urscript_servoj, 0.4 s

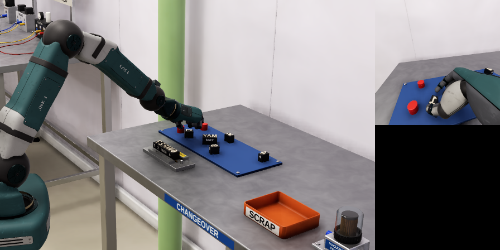R joints -31 26 106 -6 57, 605 365 49, 13 66 -74, 98 -20 0, 21, tips 15 22 124, 15 72 126, 6 43 74. Torso joints 480. Camera 161 -1451 736, 22 91 -34, 97 -23 2
servoj([-0.5343, 0.4519, 1.8546, -0.1092, 0.9902])
rq_move(200)
set_thumb([0.015, 0.022, 0.124])
set_index([0.015, 0.072, 0.126])
set_middle([0.006, 0.043, 0.074])
set_torso([0.480])

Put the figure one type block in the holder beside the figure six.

servoj([-0.5341, 0.4766, 1.8521, -0.1162, 0.9748])
rq_move(199)
set_middle([0.007, 0.044, 0.074])
